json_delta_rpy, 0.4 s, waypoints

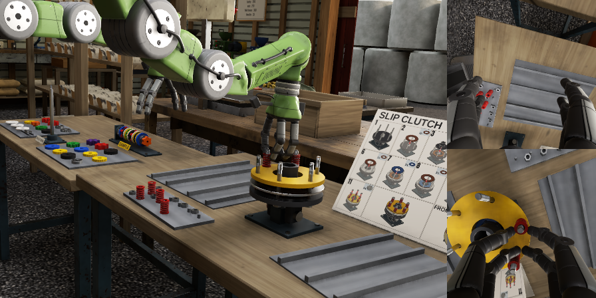R 601 -281 976, -8 5 -100, 61 79 -1, 18, tips 18 -17 146, 18 17 147, -18 7 143, -18 -9 143. L 661 136 1034, -1 0 -100, 99 -13 -1, 126, tips 19 74 147, 18 -74 147, -18 -74 146, -18 74 147. Base. Camera -482 -799 1250, 83 52 -22, 54 -84 6

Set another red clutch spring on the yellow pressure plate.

{"right": {"position": {"x": -35.4, "y": 36.7, "z": 50.0}, "rotation": {"roll": -0.4, "pitch": -0.9, "yaw": 0.0}, "grip": 0.27, "thumb": {"thumb_x": 0.0, "thumb_y": -8.4, "thumb_z": 0.0}, "index": {"index_x": 0.0, "index_y": 8.3, "index_z": 0.0}, "middle": {"middle_x": 0.0, "middle_y": 15.8, "middle_z": 3.0}, "ring": {"ring_x": 0.0, "ring_y": -14.6, "ring_z": 3.0}}, "left": {"position": {"x": 0.5, "y": -0.3, "z": 0.7}, "rotation": {"roll": -0.3, "pitch": -0.4, "yaw": 0.1}, "thumb": {"thumb_x": -0.2, "thumb_y": -0.7, "thumb_z": 0.8}, "index": {"index_x": 0.0, "index_y": 0.7, "index_z": 0.1}, "middle": {"middle_x": 0.0, "middle_y": -1.0, "middle_z": 0.0}, "ring": {"ring_x": 0.0, "ring_y": 1.5, "ring_z": -0.7}}, "base": {"forward": 0.6, "left": 0.3, "turn_left": 0.0}}
